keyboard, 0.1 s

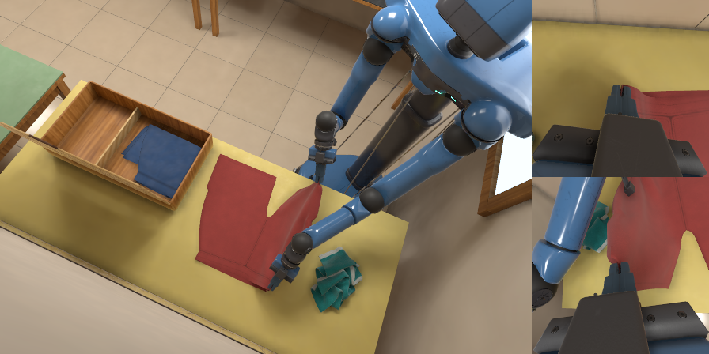R 313 1160 485, 1 68 -74, -89 34 30, 4. L 146 1312 107, -39 72 -57, -83 0 56, 3. Base. Camera 1403, 8 92 39, 100 -9 0

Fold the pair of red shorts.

R> x4 L> x3 B 4 -6 0.0
